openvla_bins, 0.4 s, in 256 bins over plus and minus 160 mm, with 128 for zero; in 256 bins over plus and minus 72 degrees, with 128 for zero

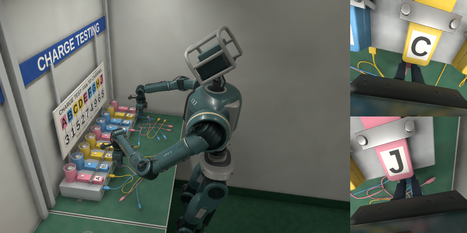R -247 -3 1897, -6 84 54, 12 -53 84, 15. L -306 269 1461, -6 84 53, 11 -52 84, 15. Base. Camera 1068, 6 -84 -53

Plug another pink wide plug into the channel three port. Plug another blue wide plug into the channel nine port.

122 129 128 127 129 127 0 123 126 128 128 128 129 0 128 128 128
